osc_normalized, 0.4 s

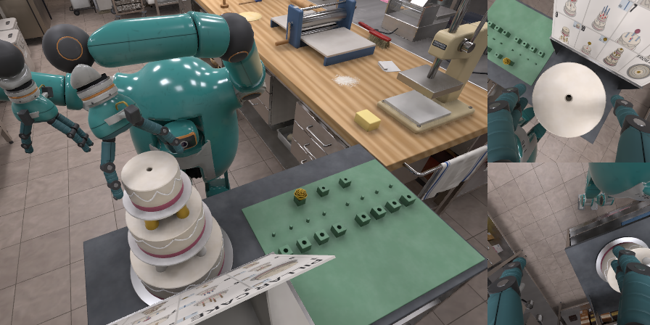R 261 -278 298, 0 0 -100, 0 100 0, 126, tips 0 -75 146, 12 74 147, -12 74 147. L 446 2 381, 25 32 -91, 74 -67 -4, 126, tips 0 74 145, 12 -71 146, -12 -72 147. Base. Camera 854 168 786, -71 4 -71, 8 100 -2

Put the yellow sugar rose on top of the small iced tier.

[0.000, 0.000, 0.000, 0.000, 0.000, 0.000, -1.00, 0.000, 0.000, 0.000, 0.000, 0.000, 0.000, 0.000, 0.000, 0.000, -0.004, -0.009, 0.106, 0.000, 0.000, 0.000, -1.00, 0.000, -0.006, 0.001, 0.000, 0.000, 0.000, 0.000, 0.000, 0.000, 0.000, 0.000, 0.000]
